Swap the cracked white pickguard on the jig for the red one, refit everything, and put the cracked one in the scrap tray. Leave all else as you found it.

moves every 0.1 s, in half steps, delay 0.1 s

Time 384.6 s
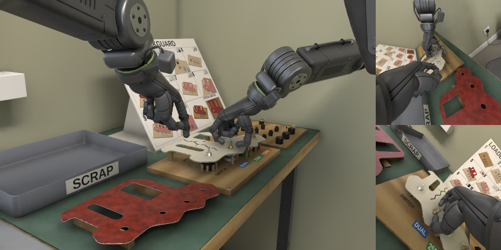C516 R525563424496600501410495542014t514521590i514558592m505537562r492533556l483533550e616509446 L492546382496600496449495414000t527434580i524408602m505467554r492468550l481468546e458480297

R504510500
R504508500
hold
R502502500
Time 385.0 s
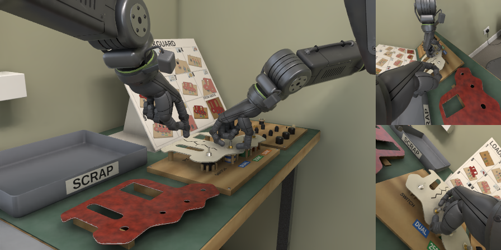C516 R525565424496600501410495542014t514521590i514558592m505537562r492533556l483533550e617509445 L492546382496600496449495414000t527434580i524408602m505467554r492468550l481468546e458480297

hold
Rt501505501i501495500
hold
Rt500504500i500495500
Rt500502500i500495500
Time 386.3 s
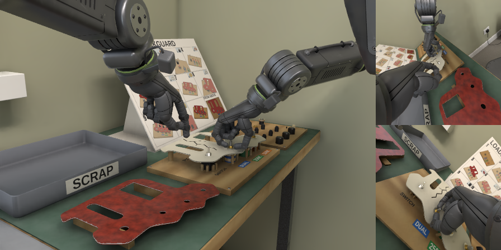C516 R525565424496600501410495542005t514526590i515550591m506537560r492533554l482533548e617509445 L492546382496600496449495414000t527434580i524408602m505467554r492468550l481468546e458480297

Rr500500498
Rm500500497r500500498l500500498
hold
hold
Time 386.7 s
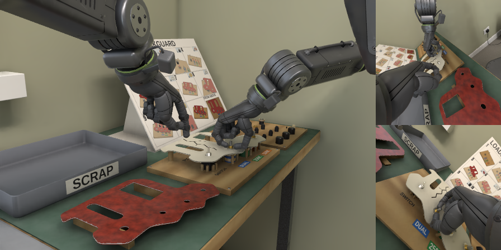C516 R525565424496600501410495542005t515526590i515550592m506537556r492533551l482533546e617509445 L492546382496600496449495414000t527434580i524408602m505467554r492468550l481468546e458480297

R502498498t500503499m500501498r500501499l500501499
R502494498i500496499m500501499
R502490498t500502499
R502484498m500500501r500501500
R502480498i500497498
R502476498m500499502l500499501
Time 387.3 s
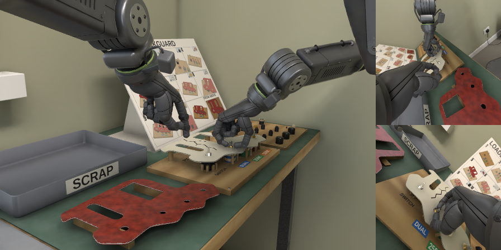C516 R525564424496600501410495542005t515526590i515549592m506538555r492534550l482534545e617509445 L492546382496600496449495414000t527434580i524408602m505467554r492468550l481468546e458480297

R502472500r500500501
R502470502
R507474513500502500500e505480511
R513480526500506500500e515480510
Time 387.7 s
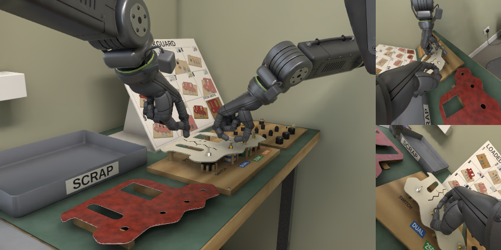C516 R525560424496600501410495542005t515526590i515549592m506537557r492535550l482533546e617508446 L492546382496600496449495414000t527434580i524408602m505467554r492468550l481468546e458480297

R524484543500510500500e527478509
R532484560502512502500e541476508
R542486581502514502500
R552486600502516500500
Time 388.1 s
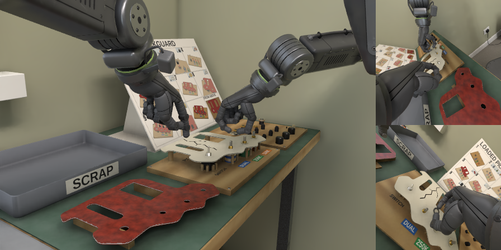C516 R528557429495600502411495546005t515526590i515549592m506536557r492535551l482533546e620504448 L492546382496600496449495414000t527434580i524408602m505467554r492468550l481468546e458480297

R558488615500516500500
R562490623500516500500
R563494627502516500500
R565498629502516500500e561466496
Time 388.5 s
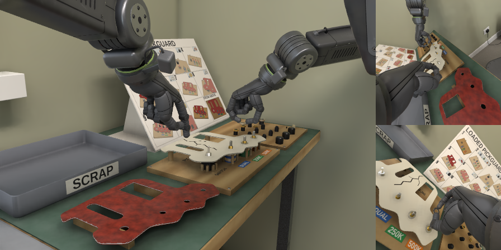C516 R534556443495600502415495552005t515526590i515549592m506536557r492535551l482533546e631499448 L492546382496600496449495414000t527434580i524408602m505467554r492468550l481468546e458480297

R565502629502516502500e551468495
R565506629502516502500e543470496
R565512629502516502500
R565518627502518500500
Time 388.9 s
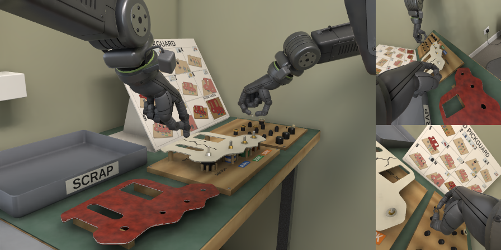C516 R545556466495600503420494560005t515526590i515549592m506536557r492535551l482533546e639494448 L492546382496600496449495414000t527434580i524408602m505467554r492468550l481468546e458480297

R560526617502518500500
R554532604502516500500
R542538581502516500500
R530540559502514500500
